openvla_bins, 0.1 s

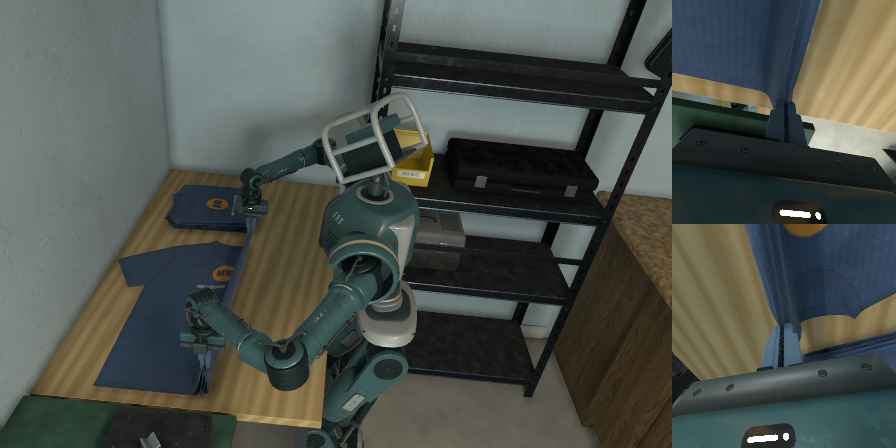R -301 21 1940, -9 83 55, -99 -11 0, 4. L -339 361 1423, -10 83 55, 99 11 1, 3. Base. Camera 2025, 9 -83 -55

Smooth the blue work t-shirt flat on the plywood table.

134 133 131 128 128 128 3 133 133 131 128 128 128 2 128 128 128
